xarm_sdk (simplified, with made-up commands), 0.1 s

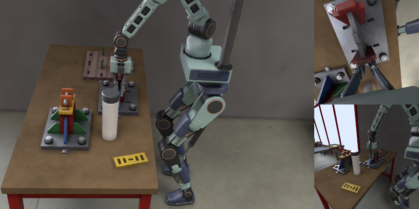R 427 179 843, 0 3 -100, -100 -1 0, 11. Base. Camera 456 1716 1839, -12 -82 -56, -99 8 10
arm.set_servo_cartesian([427.0, 179.3, 842.5, -180.0, 1.8, -89.2])
arm.set_gripper_position(66)
base.move(0.0, 0.0, 0.0)

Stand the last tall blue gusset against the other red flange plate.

arm.set_servo_cartesian([426.3, 178.8, 839.2, -180.0, 2.0, -89.2])
arm.set_gripper_position(143)
base.move(0.1, 0.1, 0.0)
